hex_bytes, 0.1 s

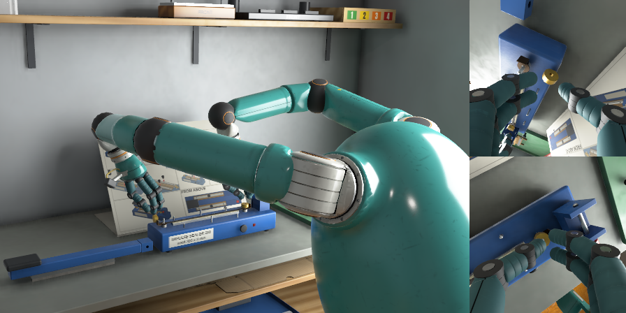R 38 470 1464, 28 94 18, 95 -30 10, 3, tips 0 -11 146, 12 9 147, -12 10 146. L -205 479 1361, 43 90 9, -70 27 66, 23, tips 0 21 146, 12 -19 147, -12 -19 147. Base. Camera 578, 1 24 97, 100 -2 0

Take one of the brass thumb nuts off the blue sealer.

800800800800800800FA080080080080080080080080080080480A8068297E4804D0C800800800800800800800800800800800800
